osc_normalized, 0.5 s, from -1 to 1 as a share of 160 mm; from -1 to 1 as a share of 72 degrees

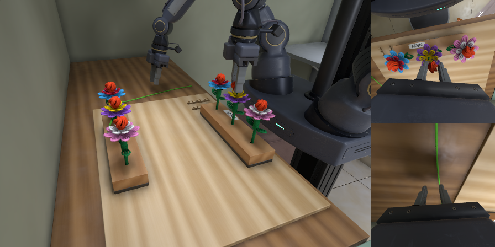R 449 -428 59, 22 4 -97, -19 98 0, 30. L 322 5 187, 0 0 -100, 26 96 0, 26. Base. Camera 681 511 432, -32 -79 -53, -93 37 2

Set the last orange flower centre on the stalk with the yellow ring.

[0.000, 0.000, 0.000, 0.000, 0.000, 0.000, 0.45, -0.060, -0.044, -0.046, 0.000, 0.000, 0.000, 0.54, 0.000, 0.000, 0.000]
